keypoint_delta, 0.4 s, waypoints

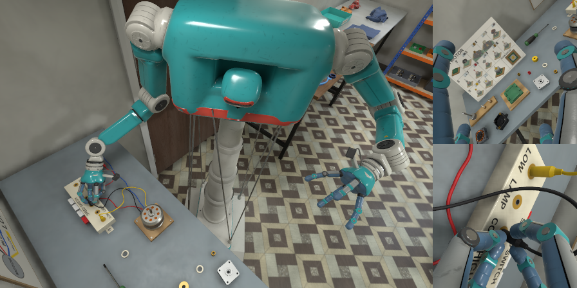R -416 851 407, -7 72 -69, -75 -49 -44, 11, tips 0 -7 120, 17 0 121, 0 17 121, -10 0 123. L 339 519 273, -80 37 -48, -56 -15 82, 126, tips 0 73 123, 73 0 123, 0 -73 123, -73 0 123. Base. Camera 896, 6 76 65, 100 -8 0

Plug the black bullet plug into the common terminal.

R500491504520513512480488489t500483503i510500502m500509502r483500500 L500500500 B500500500
